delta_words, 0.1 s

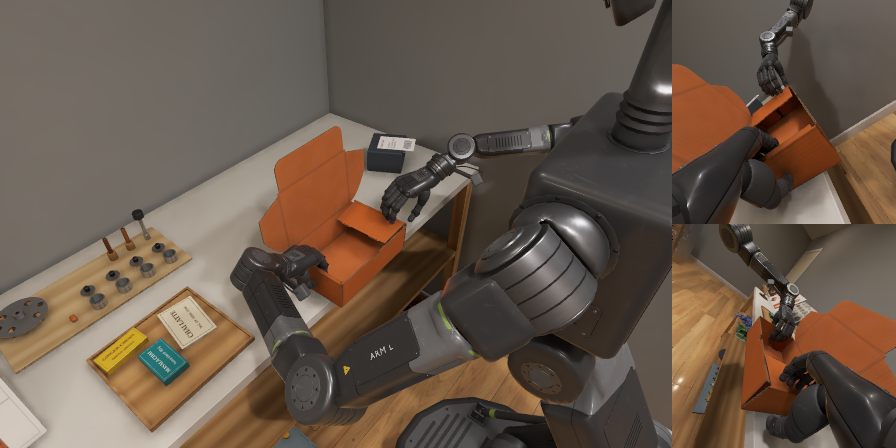R 134 737 892, -35 93 -13, -82 -37 -44, 51, tips 15 14 125, 21 79 125, 4 80 125, -12 81 122, -27 82 109. L -82 779 723, 17 96 23, -59 28 -76, 9, tips 15 -38 121, 21 -61 124, 4 -63 124, -12 -64 121, -27 -66 109. Base. Camera 1639, -3 64 76, 100 5 0

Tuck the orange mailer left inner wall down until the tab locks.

R right 5 down 20 away 3 tipright 3 close 15t501500500i500500500m499486501r500500500l500501500 L down 2 tipaway 0 close 8t505477490i499516494m500507497r500503499l500503500 B500500500
